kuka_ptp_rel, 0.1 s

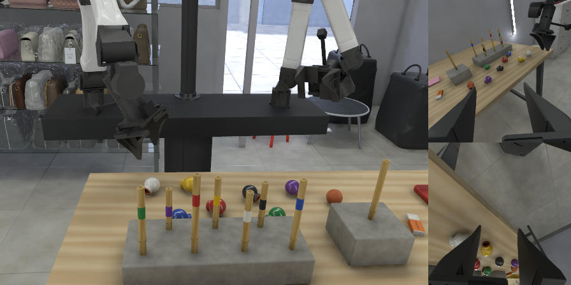R joints 17 19 110 39 65 -26, 374 -147 861, 6 46 -89, -72 63 28, 58. L joints -64 2 149 82 20 28, 248 306 1002, 72 -66 -21, -69 -72 -11, 75. Camera 1199 -141 1252, -89 18 -41, 17 98 5

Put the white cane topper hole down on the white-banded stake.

R: PTP_REL {A1 0.49, A2 0.78, A3 -1.57, A4 1.31, A5 1.28, A6 -3.58}
